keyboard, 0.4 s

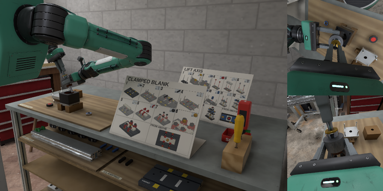R -455 304 1357, -82 44 37, 42 2 91, 57. L -487 234 1369, 41 89 -19, -81 45 38, 13. Base. Camera 490, 0 28 96, 100 0 0

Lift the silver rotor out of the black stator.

R> r1 x10 L> d1 f2 s1 z57
